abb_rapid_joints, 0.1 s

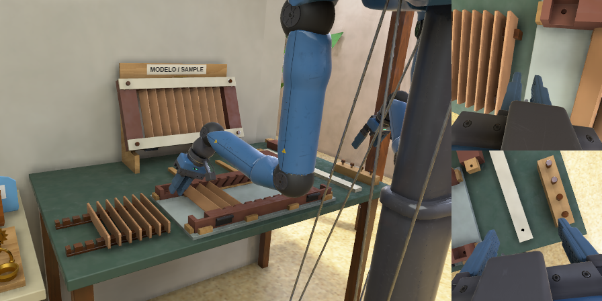R joints 38 -7 128 19 -95 -32, 419 -389 181, 52 0 -85, 0 -100 0, 94. L joints 15 -8 110 -18 -79 -12, 442 383 81, 29 40 -87, 11 -92 -38, 19. Torso joints 776. Base. Camera -603 728 558, 86 -42 -30, -43 -90 5
T_ROB_R: MoveAbsJ [37.9,-7.3,127.8,18.9,-94.5,-32.3], vmax, fine, tool0;
T_ROB_R: g_MoveTo 94.0;
T_ROB_L: MoveAbsJ [14.8,-7.7,110.1,-18.4,-78.9,-12.0], vmax, fine, tool0;
T_ROB_L: g_MoveTo 19.0;
Set_torso [775.6];
Set_base [0.0,0.0,0.0];

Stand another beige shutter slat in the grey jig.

T_ROB_R: MoveAbsJ [37.9,-7.3,127.7,18.8,-94.5,-32.2], vmax, fine, tool0;
T_ROB_L: MoveAbsJ [26.8,-4.8,108.9,-9.3,-79.1,-23.1], vmax, fine, tool0;
Set_base [0.1,0.1,0.0];
